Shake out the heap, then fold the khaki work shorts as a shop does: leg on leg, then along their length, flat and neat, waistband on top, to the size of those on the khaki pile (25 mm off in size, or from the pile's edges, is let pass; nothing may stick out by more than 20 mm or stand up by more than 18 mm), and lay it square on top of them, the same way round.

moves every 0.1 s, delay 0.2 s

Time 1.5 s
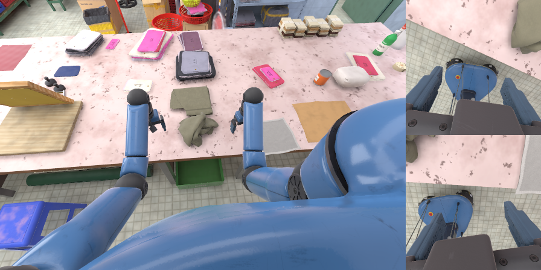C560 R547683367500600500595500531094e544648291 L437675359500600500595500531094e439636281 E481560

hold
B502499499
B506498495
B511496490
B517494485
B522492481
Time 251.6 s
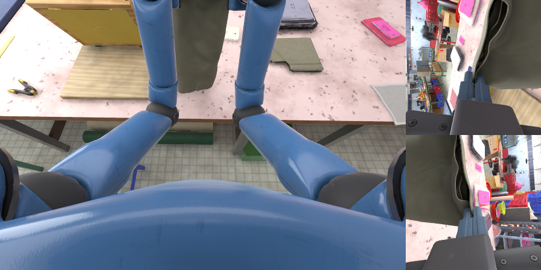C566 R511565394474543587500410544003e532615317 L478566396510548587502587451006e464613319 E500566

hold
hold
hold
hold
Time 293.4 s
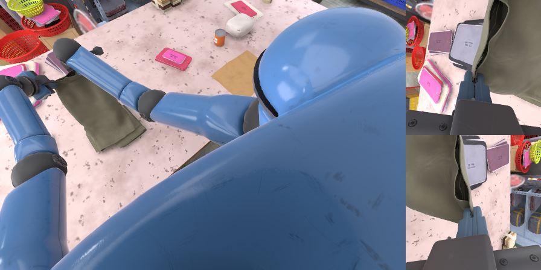C566 R363634393450571550449430550003e460606322 L336642375481570568553566447006e397601272 E457566

R498499501501500501500
hold
R501498499
hold
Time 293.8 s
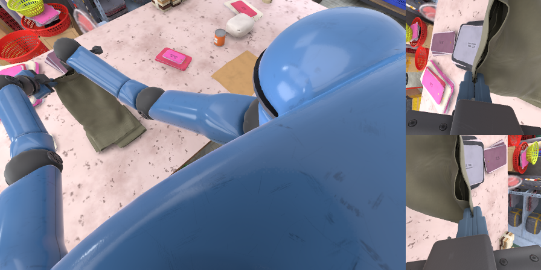C566 R362634394450570550450429549003e459604323 L335641376480569569553567448006e396599273 E457566

hold
hold
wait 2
R501497498500500500500 L501497498500500500500
R502495496499500499500 L503495496499500500500
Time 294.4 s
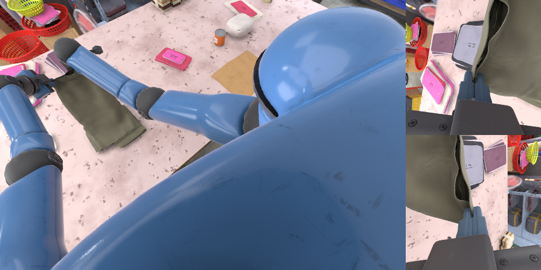C566 R362634394450570550450429549003e459605323 L335641376480569569553567448006e396599273 E457566

R504493493498501498500 L504493494498500499500
R506491491497501498500 L505492492497501498500
R506490490496501497500 L506490489497501497500
R506489489496501497500 L506489488496501497500
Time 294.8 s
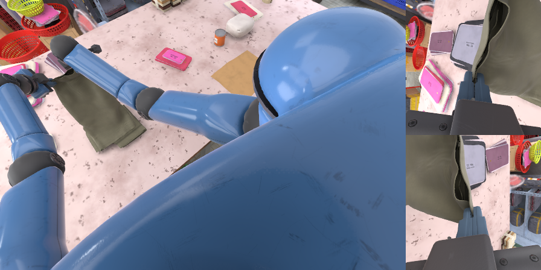C566 R364632392452573548449432552003e459605322 L337639374482572567554564445006e397601272 E457566

R506488488496501497500 L506489488496501497500
R506490488496501497500 L506489488496501497500
R506489488496501497500 L506490487496501497500
R506489488496501496500 L506490487496501497500
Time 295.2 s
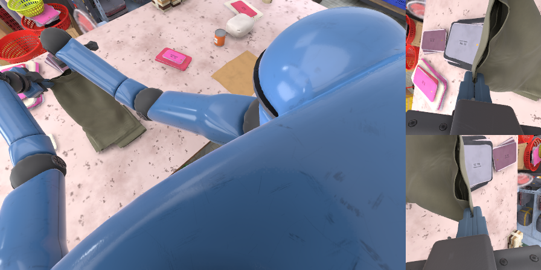C566 R366627387456578544447438557003e458604321 L339635369487577563556558441006e397603271 E457566

R505490487496501496500 L506490487496501496500
R505490486495501497500 L506489487495501496500
R505489486495501497500 L505489486495501497500
R505489486496501496500 L506490486496501497500
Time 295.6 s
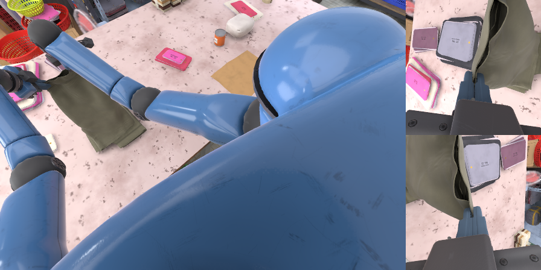C566 R368623381461583539444444562003e457602321 L341630363491581557558551436006e396603270 E457566

R506489486496501496500 L506490485496501496500
R506490485495501497500 L505489484495501496500
R504491485495501497500 L504490484495501496500
R503491485495501496500 L504491485495501497500
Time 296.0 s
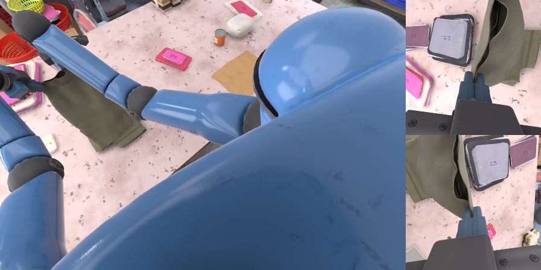C566 R370619376465587535443451566003e455600320 L343627357496585553559545433006e395603269 E457566

R502491485495501496500 L503492486495502497500
R501493485496501497500 L501493486496502496500
R499495485497501498500 L499494485497501497500
R497496486497500498500 L497495485497500498500
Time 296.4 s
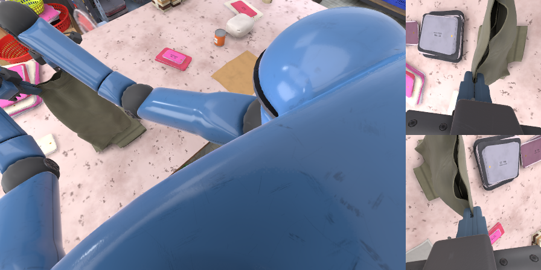C566 R371615368471591528442459570003e452597319 L344623350502589546560536428006e393601268 E457566

R496496485497500498500 L496496484497500498500
R496496484498501498500 L496496484498501498500
R495497486 L496497486498501498500
R495498488498500499500 L495498487
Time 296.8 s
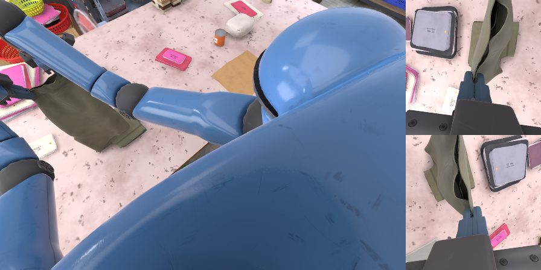C566 R369614362473593525441464572003e450594316 L343621344504590543560532427006e391602266 E457566

R496499490498500499500 L496498490499500499500
R498499493 L498499494
L499499497
L500499499499500500500
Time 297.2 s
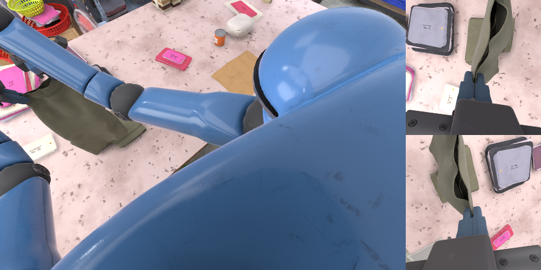C566 R367614358475594523441466573003e449592315 L341621340506591541561530426006e389602265 E457566

hold
hold
hold
R500499499
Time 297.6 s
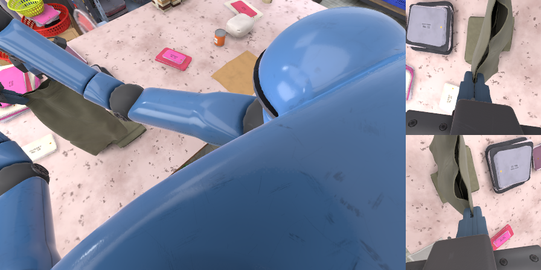C566 R367613358475594523441466573003e448592315 L340621339506591540561529426006e389601265 E457566

hold
hold
L501499499
hold
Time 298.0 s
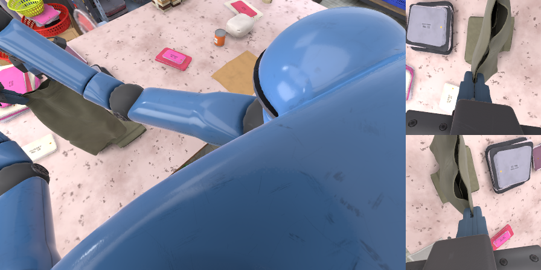C566 R367614358475594523441466573003e448592315 L340621339506591541561529426006e389601265 E457566

hold
hold
hold
hold
